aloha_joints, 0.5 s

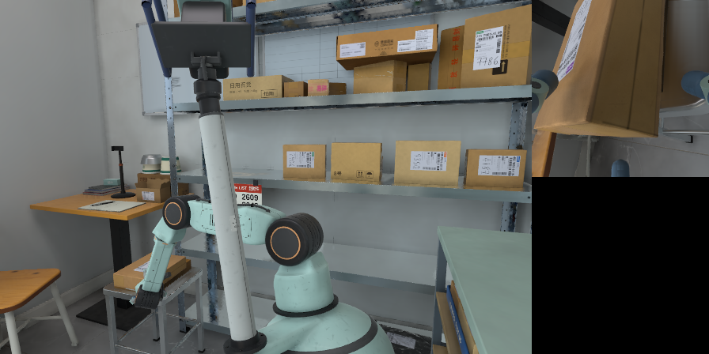R joints -26 68 79 47 -61 158, 680 194 526, 92 -23 -31, -31 4 -95, 111, tips 0 -64 147, 54 32 146, -55 32 147. Torso joints 49. Base. Camera -628 522 1169, 80 -57 -15, -58 -81 -2
[-0.451, 1.182, 1.385, 0.814, -1.057, 2.759, 0.78, 0.000, -0.064, 0.147, 0.054, 0.032, 0.146, -0.055, 0.032, 0.147, 0.049, 0.000, 0.000, 0.000]

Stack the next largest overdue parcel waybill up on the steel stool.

[-0.353, 1.111, 1.329, 0.759, -0.721, 2.691, 0.79, 0.000, -0.064, 0.146, 0.055, 0.032, 0.146, -0.055, 0.032, 0.146, 0.049, 0.000, 0.000, 0.000]
